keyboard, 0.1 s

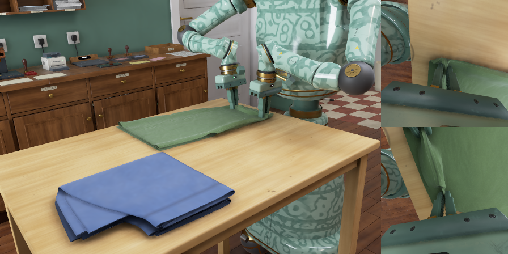R 144 386 1296, 10 98 -14, -81 0 -59, 6. L 234 388 1191, -5 100 8, -81 1 -59, 10. Base. Camera 406, -2 34 94, 100 5 0

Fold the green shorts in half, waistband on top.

R> a2 r6 x1 L> a2 r5 s2 x5
